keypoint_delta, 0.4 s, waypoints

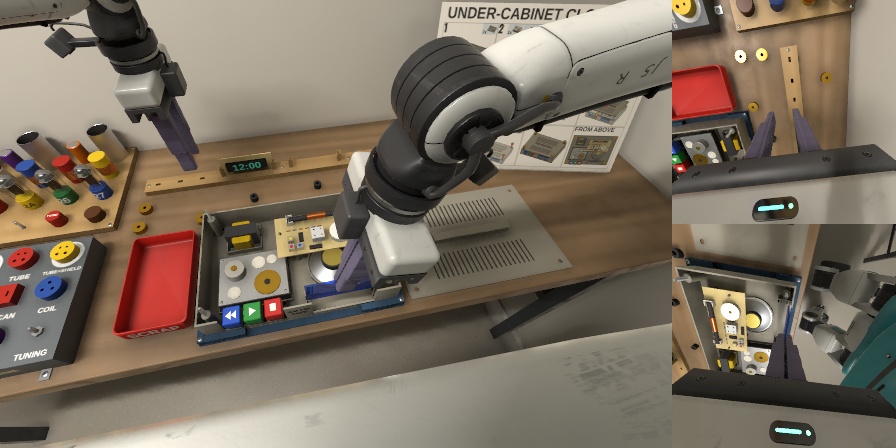R 13 361 161, -24 97 -5, 20 0 -98, 2. L -272 366 410, 0 100 0, -20 0 98, 33. Base. Head -10 55. Camera 464, 0 82 57, 100 0 0

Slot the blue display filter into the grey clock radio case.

R500518500501500496499500504 L540510520502500487498500513 B499500500
